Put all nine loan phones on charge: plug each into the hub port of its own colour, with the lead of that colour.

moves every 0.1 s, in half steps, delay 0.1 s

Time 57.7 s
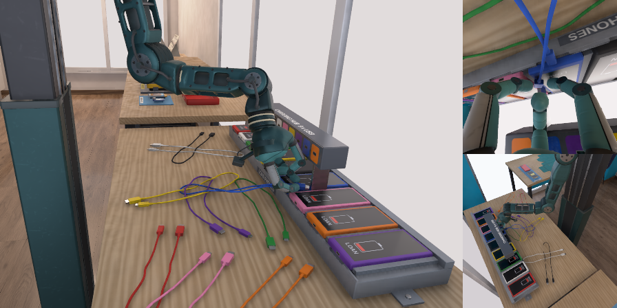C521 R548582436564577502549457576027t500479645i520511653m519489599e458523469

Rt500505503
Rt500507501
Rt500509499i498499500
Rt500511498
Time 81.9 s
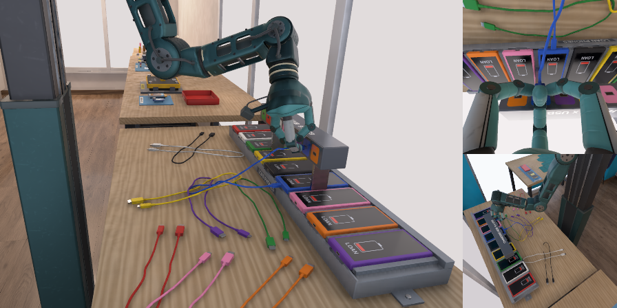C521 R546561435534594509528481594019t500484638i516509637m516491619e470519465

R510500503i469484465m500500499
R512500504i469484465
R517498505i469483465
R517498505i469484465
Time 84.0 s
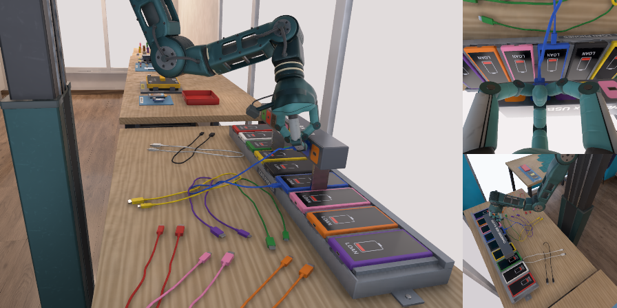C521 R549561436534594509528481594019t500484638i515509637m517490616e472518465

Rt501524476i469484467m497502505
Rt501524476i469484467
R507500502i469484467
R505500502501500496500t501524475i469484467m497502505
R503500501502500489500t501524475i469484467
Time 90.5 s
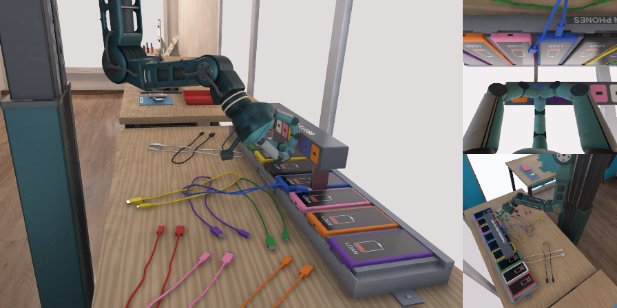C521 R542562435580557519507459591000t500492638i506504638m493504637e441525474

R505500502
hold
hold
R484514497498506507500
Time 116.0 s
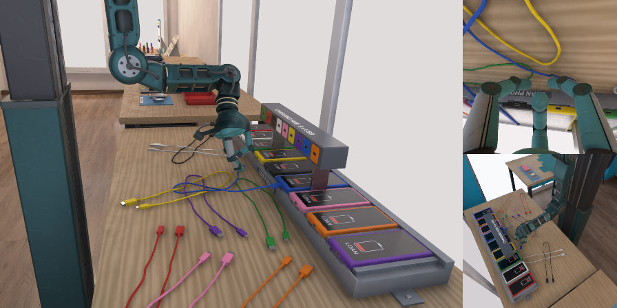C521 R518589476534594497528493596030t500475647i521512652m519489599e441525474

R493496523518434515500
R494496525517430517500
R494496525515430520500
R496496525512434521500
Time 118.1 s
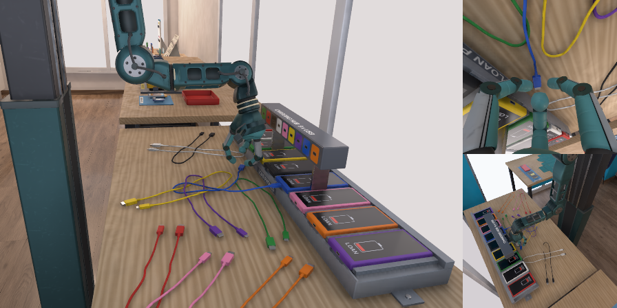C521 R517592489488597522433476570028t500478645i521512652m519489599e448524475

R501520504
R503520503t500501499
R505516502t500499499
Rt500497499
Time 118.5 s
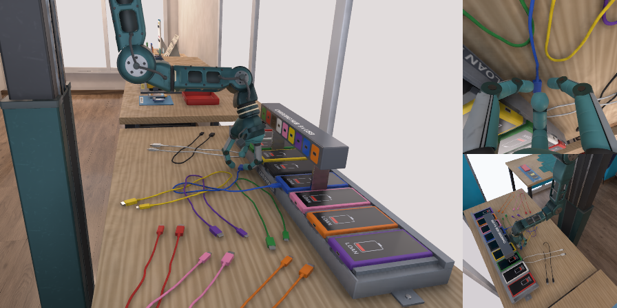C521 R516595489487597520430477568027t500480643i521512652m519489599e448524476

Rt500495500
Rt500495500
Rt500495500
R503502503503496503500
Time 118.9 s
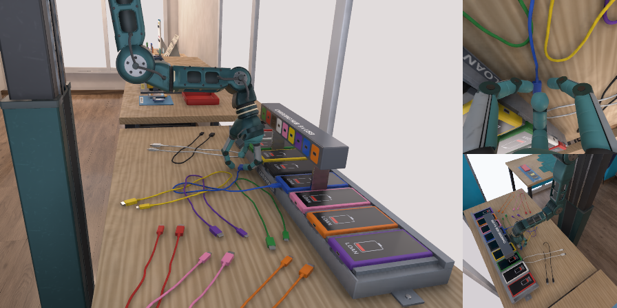C521 R516595489488597520430477568028t500478642i520512652m519489599e447524475

R498500505t500496500i500500501
R491500505
R484500508t500498500i501500502
R477500508t500498500
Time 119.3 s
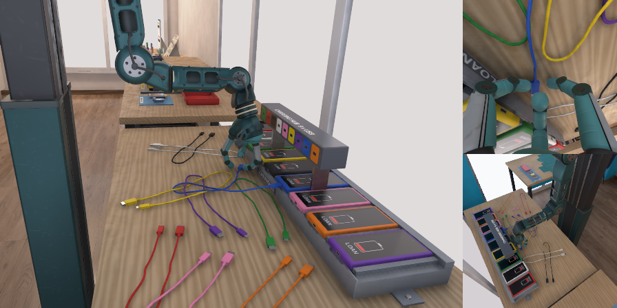C521 R514595490487597521430476567030t500474642i519511652m519489599e446525475

R475502507i503501502
R480502505i504502501
R486502503i504502500
R496504499i504502499
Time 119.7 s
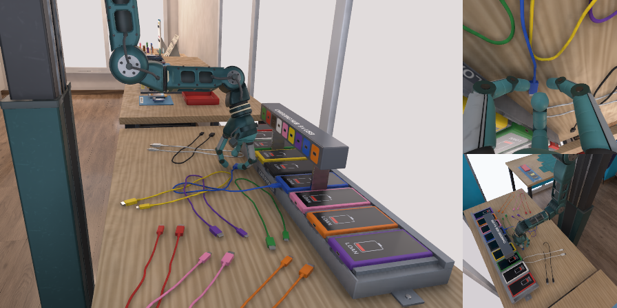C521 R510595491486597521429476567032t500473642i520512653m519489599e443525474

R504506499i504502499
hold
Ri501501501
Ri498499501
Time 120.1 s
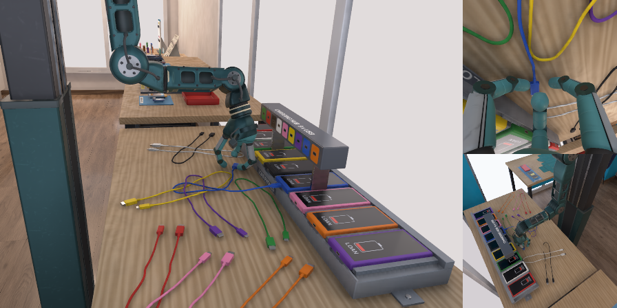C521 R511595491486597521430475567033t500473642i523513651m519489599e443525475

R501502497i496498501
hold
R506502500501500502500
R509502501501500504500
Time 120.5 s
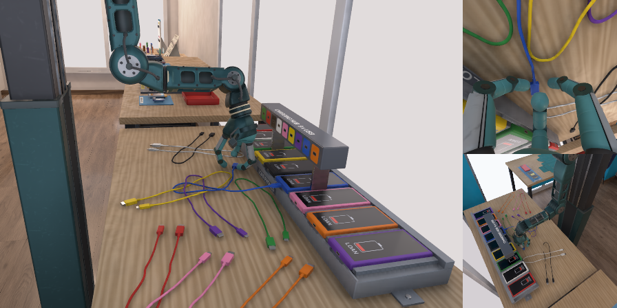C521 R510595491485597521430475566032t500473642i521512652m519489599e444525475

R510504503501502504500
R510504503501502504500
R508504504501500502500
hold
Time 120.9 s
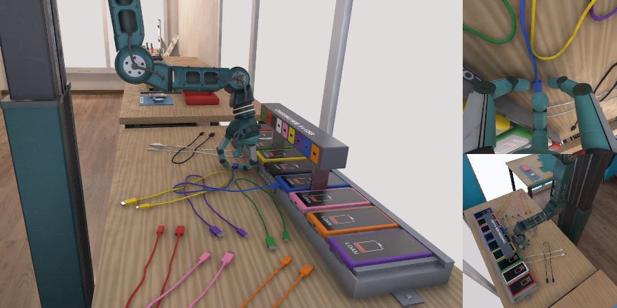C521 R512595492482596522431472567032t500473642i521512653m519489599e447524475

hold
Rt500503504i501500500
hold
Rt500507501i496498501
Rt500509498i496497500
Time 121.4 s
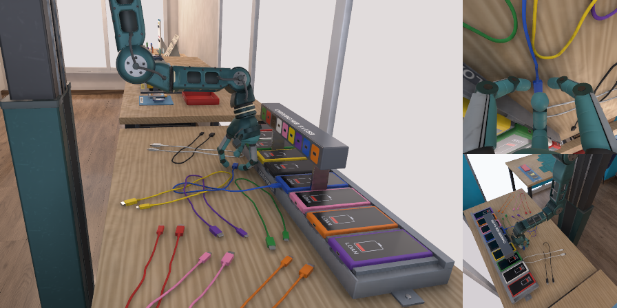C521 R512595492482596522431472567030t500476645i522512653m519489599e447524475

Rt500511496
Rt500510497i497499500
Rt500509498
Rt500508498i498499500
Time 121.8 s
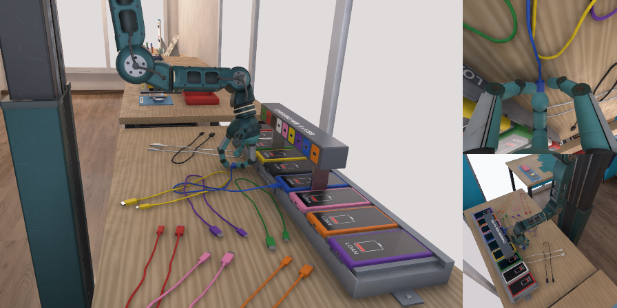C521 R512595492482596521431472567022t500488642i520512653m519489599e447524475

Rt500508498
Rt500509496
Rt500510494
Rt500510494
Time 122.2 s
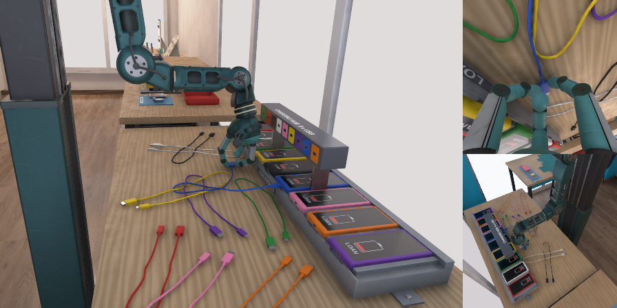C521 R512595492482596521431472566017t500496640i522513654m519489599e447524476

Rt500510493
Rt500508495
Rt500507497i498499500
Rt500504502i500500499
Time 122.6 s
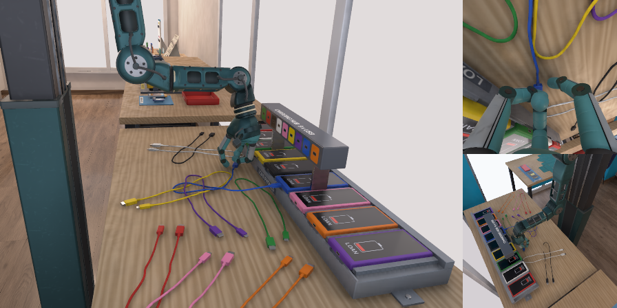C521 R512595492482596521431472567019t500508632i521512653m519489599e447524475

Rt500489510
Rt500494504
Rt500495502
Rt500495501
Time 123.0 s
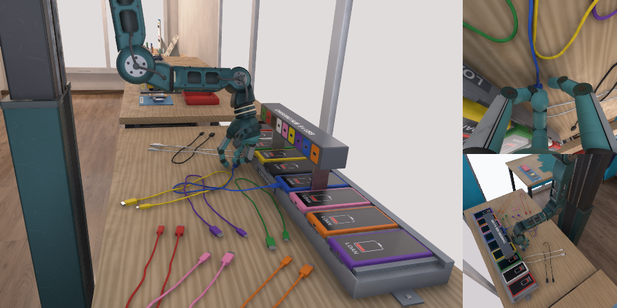C521 R512595492482596521431472567016t500503638i521512652m519489599e447525475

R500502500t500495502
Rt500494502
Rt500494502
Rt500494502i500500499
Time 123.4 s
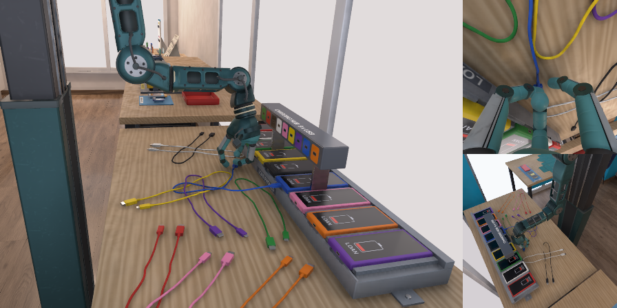C521 R512595492482596522431472567016t500498640i521512652m519489599e447525475

Rt500494502
Rt500494501
Rt500495501
Rt500495501
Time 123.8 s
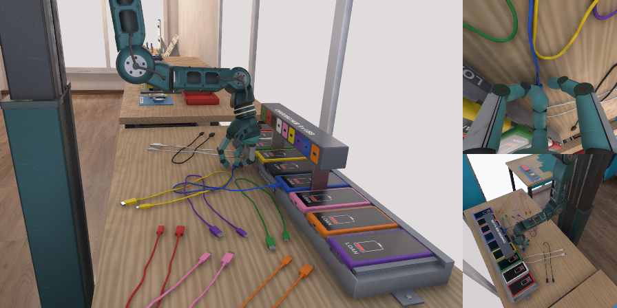C521 R512596492482596522431472567019t500492640i521512651m519489599e447525475

Rt500495500
Rt500495500
Rt500495500
Rt500494501
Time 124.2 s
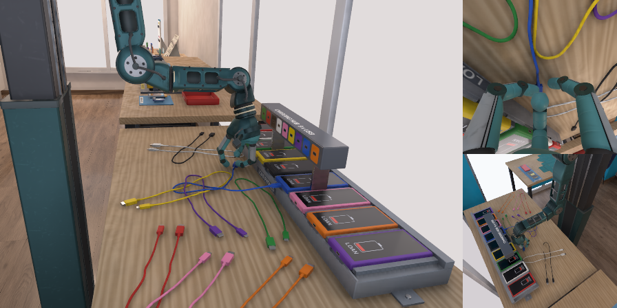C521 R512596492482596522431472567022t500488639i521512651m519489599e447525475

R498500501t500495502
R494498502t500494504
R492496503t500493504
R492496503t500493504
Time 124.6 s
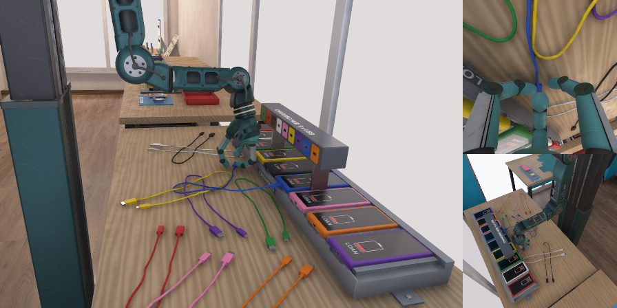C521 R512595492483596522431472567025t500484640i521512651m519489599e446525475

R492500503t500493504
Rt500493504
R498502501
Rt500494503
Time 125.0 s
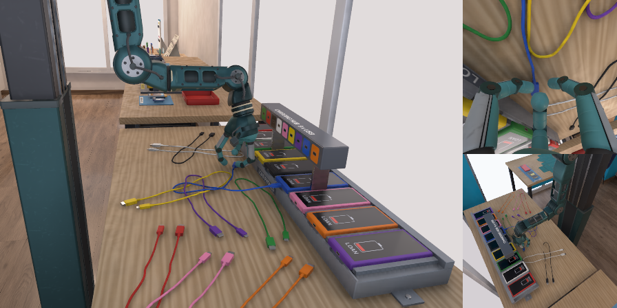C521 R510594492483596522431473567028t500480642i521512651m519489599e445525475

hold
R498504501t500496502
R494504500
R488504502t500498501
R482504504t500499501
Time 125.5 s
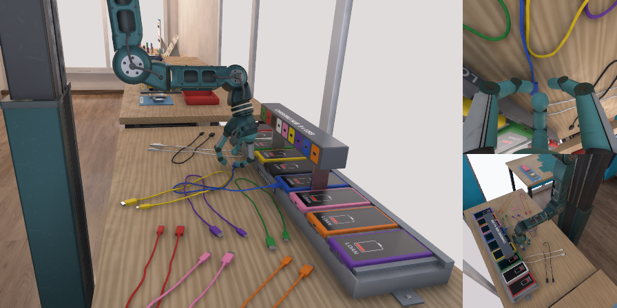C521 R510594492483596522431473567029t500478642i521512651m519489599e444525475

R482502504t500501500
R489498504t500502500
R494494502t500502500
R502492499
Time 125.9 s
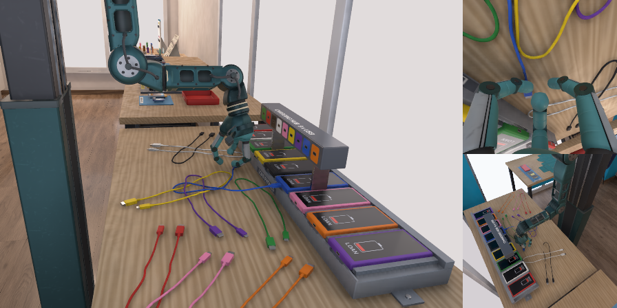C521 R507594493483596522431472567028t500480642i521512651m519489599e442525474

R508492497t500500501
Rt500499501
hold
hold
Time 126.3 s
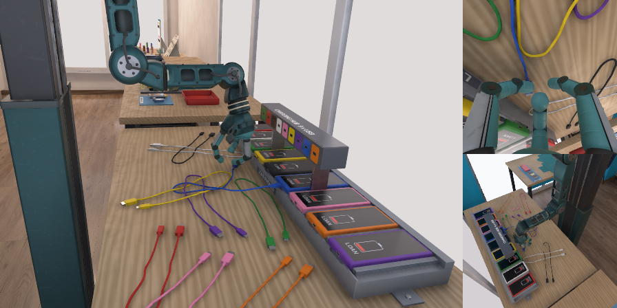C521 R508593493482596522431472567028t500480643i521512651m519489599e443525474

R504494501509502490500t500499494i497498486m486508522
R508486499521502480500t500498493i498499485m463521536
R510480499530502470500
R515476499532502465500t500499498m472516519
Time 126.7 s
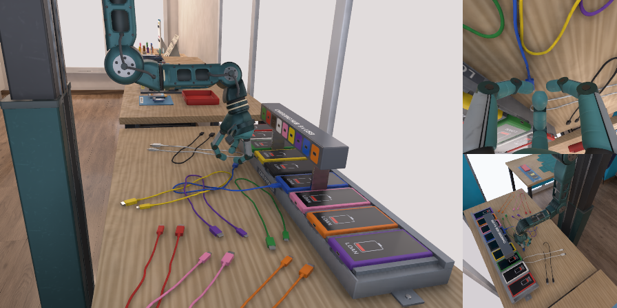C521 R509591493491595531429472565012t500479637i518510639m501500625e436525473

R515480499527500469500m487507507
R515488499520500478500
R509496501511500488500
hold
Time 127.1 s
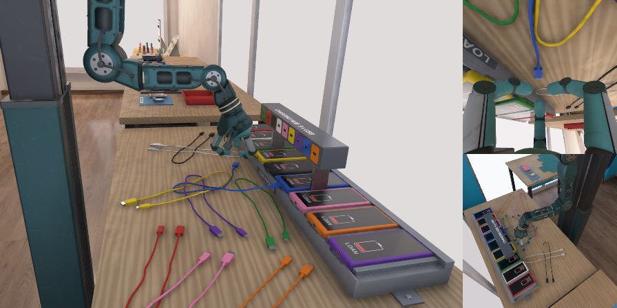C521 R513587493509588547424475560027t500478636i519511636m481511636e429524473

hold
R500500500
hold
hold
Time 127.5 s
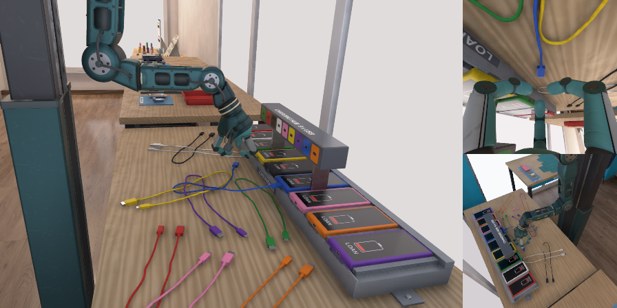C521 R513587494510587548424476560027t500478636i519511636m481511637e429524473

hold
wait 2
R498516501
R496530499500502500500
R496538499
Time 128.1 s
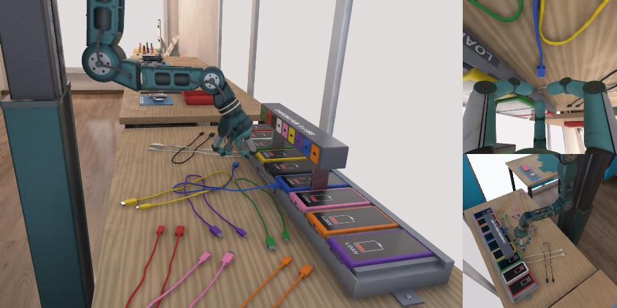C521 R513589494510587548424476560027t500478636i519511636m481511637e429524473

R498536501500502500500
R500528500500502500500
R500520500
R500510500
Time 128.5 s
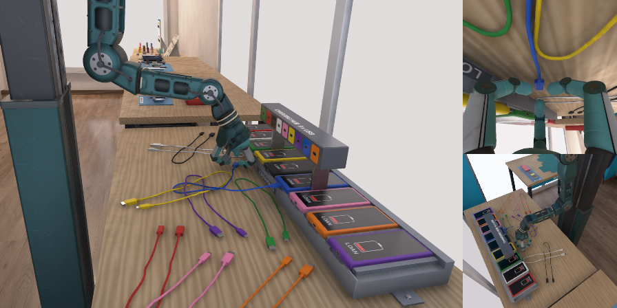C521 R512596494510587548425476561027t500478636i519511636m481511637e430524473

R500504500
hold
hold
R500502500t500503500i498499500m502499500
R502502499t500506500i496498500m504497500
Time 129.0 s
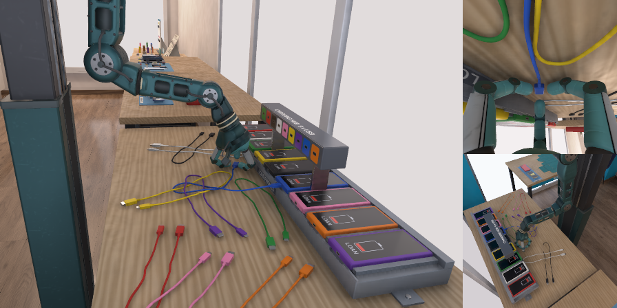C521 R512597494510587548425476561027t500479636i519511636m481511637e430524473

R502502499
Rt500504500i496498500m504497500
Rt500503500i496497500m505497500
Rt500498500i500500499
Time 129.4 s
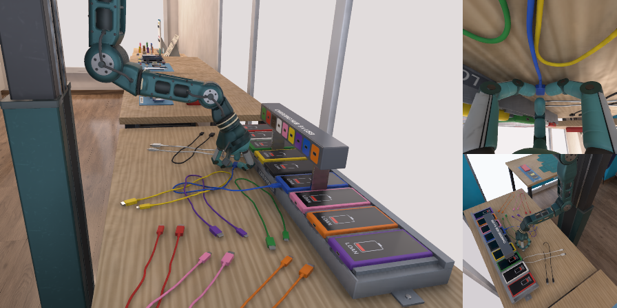C521 R513597494510587548425476561017t500483637i516509637m486508637e430524473

Rm505497500
R500502500498500501500i500500499m505497500
R501504502494500502500m505497500
R501506502491500503500m505497500
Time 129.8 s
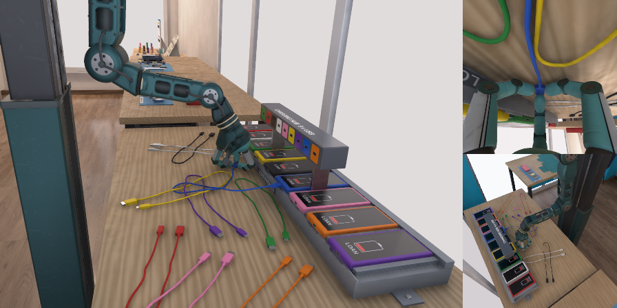C521 R513597494510588546425476562015t500481636i516509636m492505637e430524473

R499510503484500503500t500501500m501500500
R498514501480500505500t500505497i494496496m505497496
R498516501479500507500t500509495i488493492m510494492
R498516501481500507500t500511493i485491489m513492490
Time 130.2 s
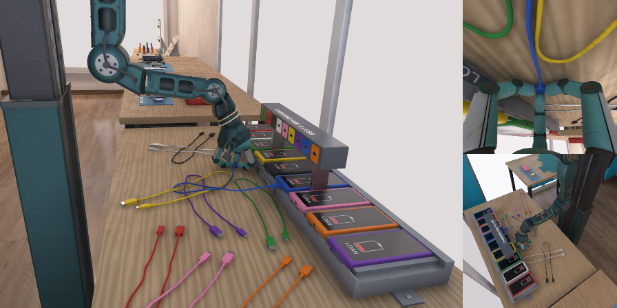C521 R513598494508593535426482564010t500483636i516509636m496503632e433524472

R497514499487500505500m510494494
R497512499492500503500
R497506499m501499500
R497500499
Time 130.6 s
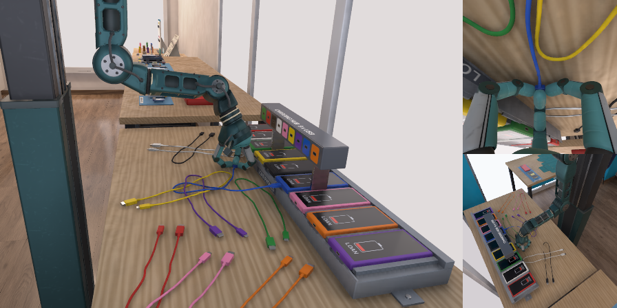C521 R513598494507596529426486566011t500483636i516509635m505497626e434524472

R497492499
R497484499
R498480501t500508494i490494493m496502503
R500480500t500505496i494496496m493504506
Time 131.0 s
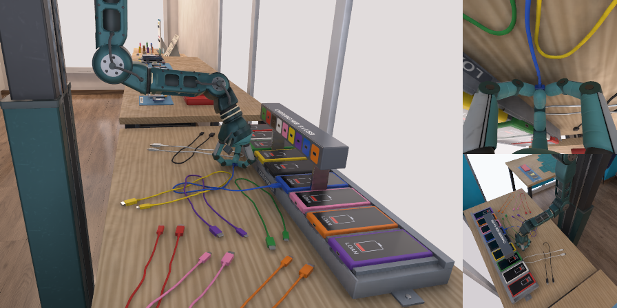C521 R513596494506596529426485566010t500483636i515509636m505497627e433524472

R500486500
hold
Ri493496495m499501500
Rt500506496i491495494m501499499
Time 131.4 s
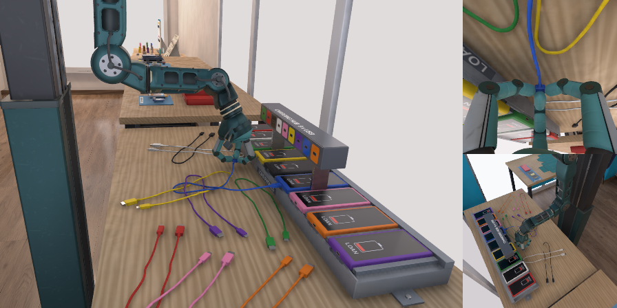C521 R513594494506596529426485566007t500483636i515509636m500500631e433524472

R500496500t500509494i488493492m505497496
R497476499t500511492i486492489m506497495
R496452495500502500500t500509494i488493491m503498498
R492432477500514500500
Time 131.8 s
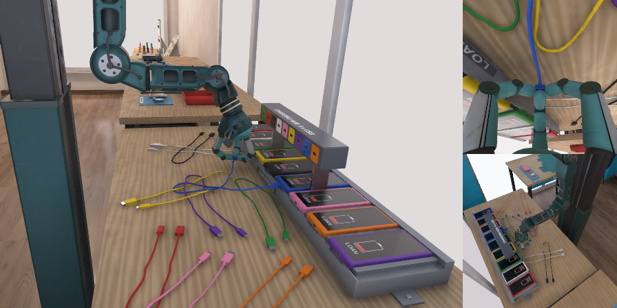C521 R512589493506596529426485566010t500483636i516509636m504497627e432524472

R485420457500528500500t500510493i486492490
R481416439500538500500
R482418430500544500500t500512491i484491487m502499498
R488422424499546503500t500514489i481489484m505497495
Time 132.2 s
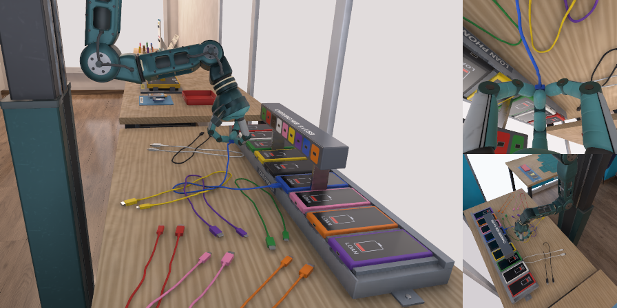C521 R509572482514595527445485582010t500483636i516509636m504497627e426523472

R497428418499548503500t500516488i479488482m507496493
R516444412500548500500t500518486i477487479m507496493
R535464405500548500500t500520484i475485476m506497494
R546476401501548502500m503498498
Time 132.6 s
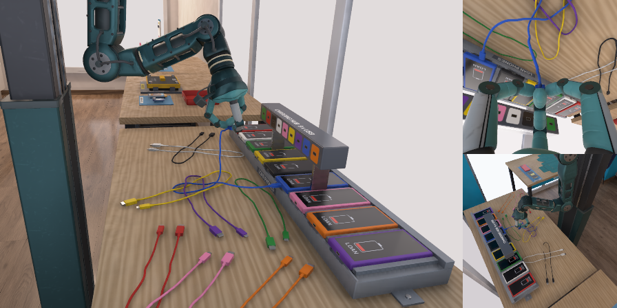C521 R512560464522595521476484596016t500484636i516509636m512493620e433524475

R552480401501546502500m501500501
R553482403500546500500
R554484405498546501500
R554488411498544501500
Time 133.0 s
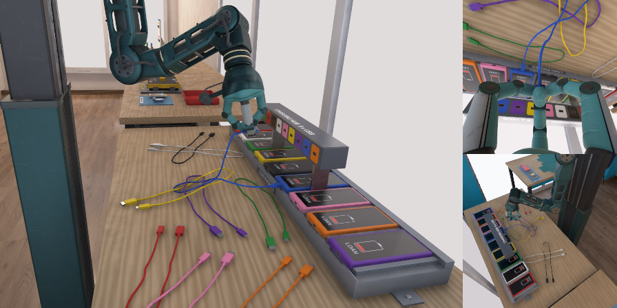C521 R522556443527595514509483598016t500484636i516509636m513493621e450524471

R556496423500538500500
R554516454500524500500
R550532487497510499500
R542530506497502499500
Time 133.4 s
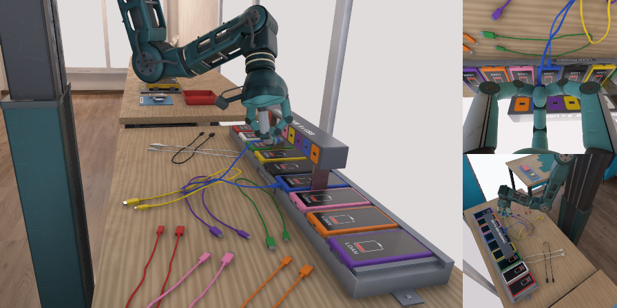C521 R534559432529595509527483595016t500484636i516509636m513493621e463522466

R535518509
R521506505t500518484i476486477m499501500
Rt500515488i479488483m495503504
Rt500511491i483491487m492505507
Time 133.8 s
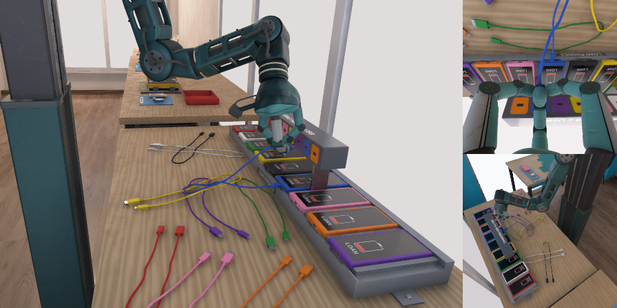C521 R539562434529595508527484595015t500484636i516509636m512493621e466521466

Rt500508493i487493491m491505509
Rm494504506
Rm497502502
hold
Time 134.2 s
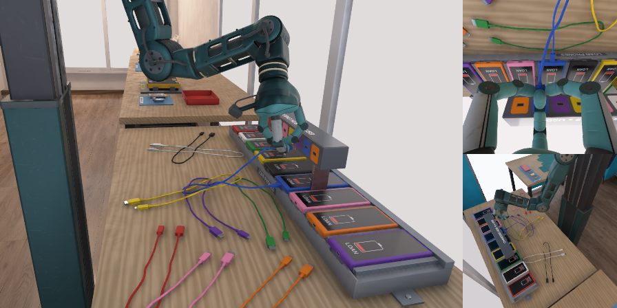C521 R538561433530595508527484595009t500484636i516509637m504498629e466521466

hold
R504500501503504501500t500510493i486492489m501499498
R509502501504504501500i485492489m502499498
R513502502504504501500i485492489
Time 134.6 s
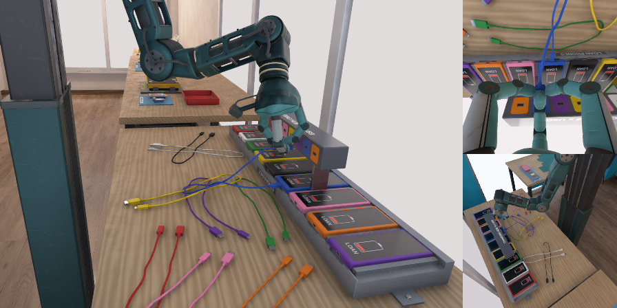C521 R539562434530595509529482594010t500484636i516509637m504498627e467520465

R513502502502502499500i485492489
R512500504
R510500503
R507498502
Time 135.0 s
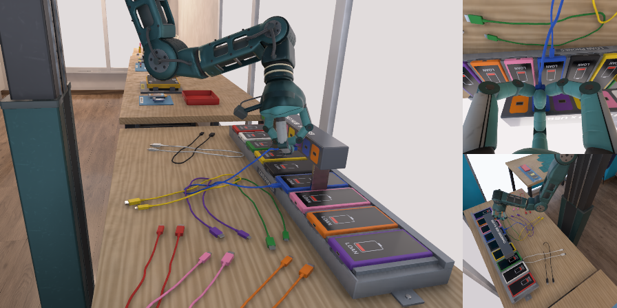C521 R542562434530595510530481594010t500483636i516509637m505497627e469520465

R505498502
R503500501
hold
hold
hold
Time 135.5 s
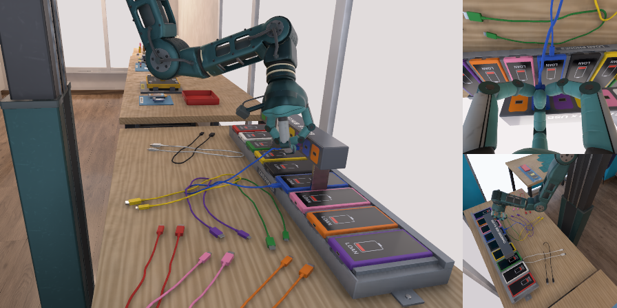C521 R543562434530595510530481594010t500483636i516509637m505497627e469519465

R502500499503498501500
R504500499504496501500
R504500501504496501500
R504500501
R504500501
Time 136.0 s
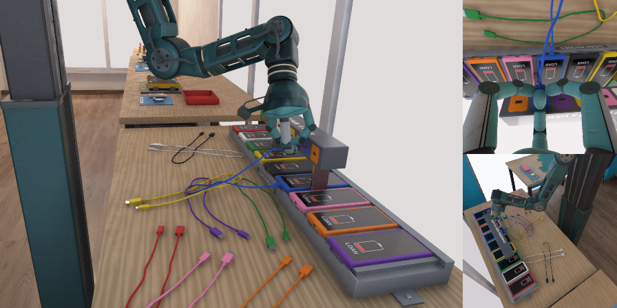C521 R543562435529595513528479594010t500483636i516509637m505497627e470519464

hold
hold
hold
R504500501
R509500501
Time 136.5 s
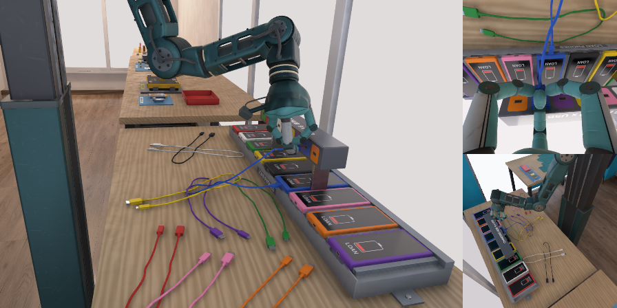C521 R544562435529595513528479594011t500483636i516509637m505497627e471519464

R511498502t500511492i483491487
R512500504t500514490i480490483m501499499
R512502504t500516488i478488480m502499499
Rt500518486i475486476m503498498
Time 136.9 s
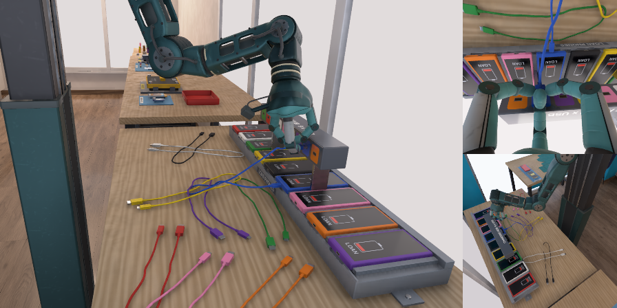C521 R545561435530595512528479594013t500484636i516509636m509495623e472518464

R510502503t500520484i473485473m503498499
R510502503t500522481i471484469m504498498
R510502503t500522480m502499500
R510500503m500500501
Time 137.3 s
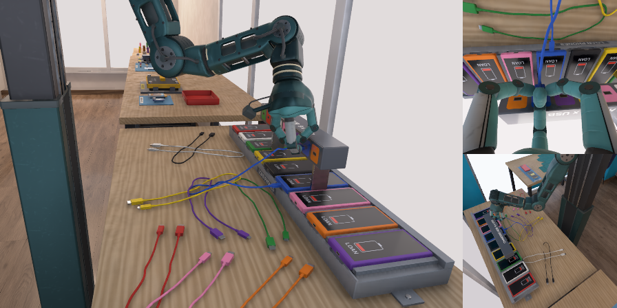C521 R546562435529595513528479594016t500484637i516509636m512493621e473518464

R510500503m498501503
hold
hold
R508500504494502494500t500522479i472483468m498501504
